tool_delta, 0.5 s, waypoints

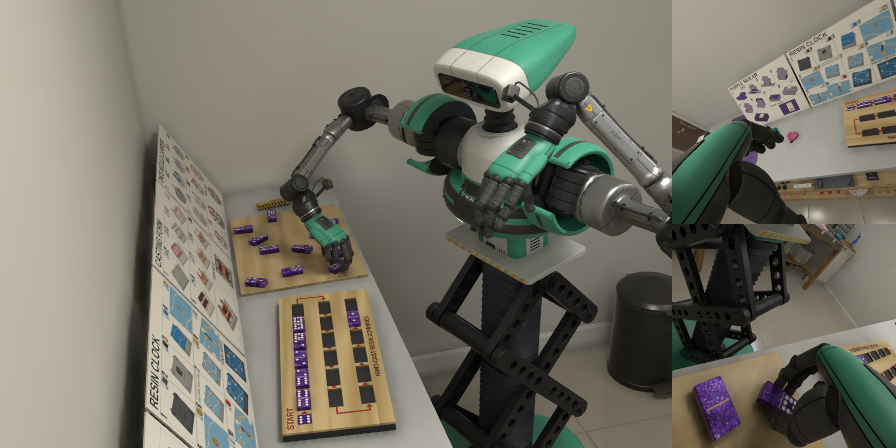R -64 967 1637, 4 100 -1, 75 -4 -66, 20, tips 15 30 123, 23 66 125, 6 66 125, -10 40 63, -21 39 57. L 235 573 1091, -3 100 -1, 83 3 55, 96, tips 15 12 123, 21 -106 124, 4 -106 125, -13 -107 122, -28 -104 102. Base. Camera 992, -3 46 89, 100 7 0

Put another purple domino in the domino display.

R476508468500500489485t502523491i498487496m500488495r500500495l500500496 L500500500 B500500500
